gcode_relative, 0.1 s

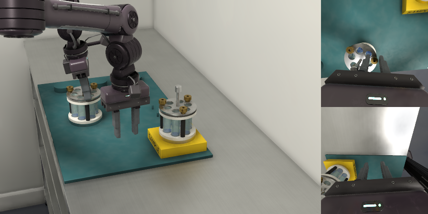R 451 -333 132, 0 0 -100, -100 -10 0, 36. L 409 -50 118, 17 -3 -99, -18 -98 0, 27. Base. Camera 173 -1420 748, 29 85 -44, 95 -32 0

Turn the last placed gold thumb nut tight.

T2 G91 G1 X-0.9 Y-0.2 Z0.0 A0.3 B1.2 C0.0 S27.4
